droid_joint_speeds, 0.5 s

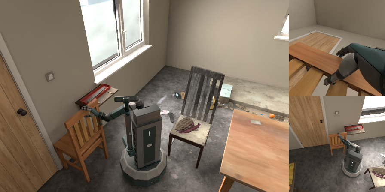R joints -73 -5 125 -66 -3, 207 523 938, 32 95 -1, -3 3 100, 92, tips 16 -8 124, 21 98 126, 4 99 126. Torso joints 151. Base. Camera -1232 517 2070, 74 -32 -58, -40 -91 -1

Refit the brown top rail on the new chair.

[-0.16, -0.27, 0.29, 0.07, 0.00, 0.10, -0.001, 0.006, 0.001, 0.000, 0.000, 0.000, 0.000, 0.000, 0.000, 0.000, 0.000, 0.000, 0.000]
